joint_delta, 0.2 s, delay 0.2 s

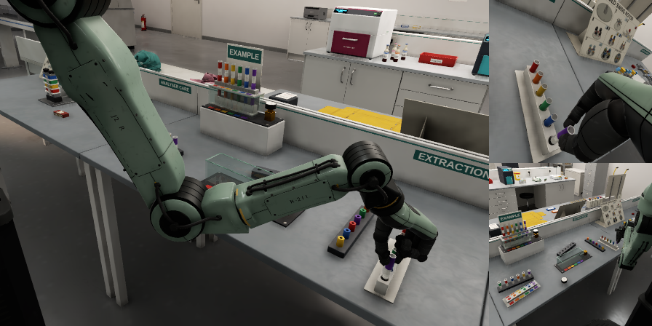R joints 46 19 98 8 -81 -12, 532 -402 97, 0 0 -100, 84 -54 0, 2, tips 19 40 148, 22 68 150, 8 53 84, -13 49 75. Torso joints 685. Base. Camera -92 -591 587, 61 65 -45, 75 -66 5

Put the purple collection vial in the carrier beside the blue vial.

R501488480503535495498t500503499i500497499m500500501r500500500 B500500500
